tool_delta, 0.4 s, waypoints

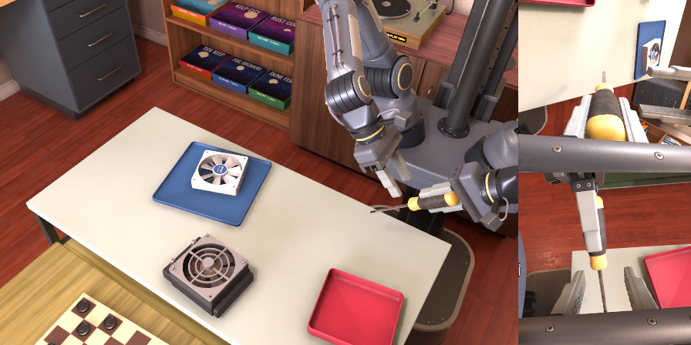R 292 728 681, 54 76 -35, -54 0 -84, 46. L 356 753 655, -63 68 38, -58 -73 35, 31. Base. Camera 963, 0 72 70, 100 0 0

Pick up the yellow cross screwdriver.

R418568449484500519500 L482512487515467535486 B500500500
